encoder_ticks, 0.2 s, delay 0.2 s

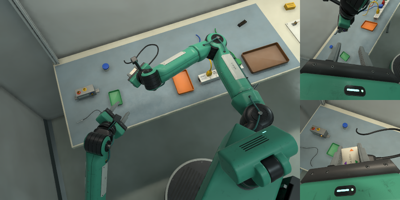R joints 83 46 -75 115 -139 99 68, 659 -251 292, 68 -29 -67, -22 -96 18, 39. L joints 67 25 -42 108 -93 72 -45, 567 -31 389, 14 -85 -51, -85 16 -51, 50. Torso joints 672. Camera 250 220 1315, 23 -34 -91, -87 -50 -4
2994,2566,1198,3357,469,3172,2826,39,2808,2328,1570,3279,991,2868,1538,50,672

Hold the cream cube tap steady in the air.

3012,2601,1166,3396,462,3112,2655,30,2845,2290,1543,3231,995,2889,1414,50,672
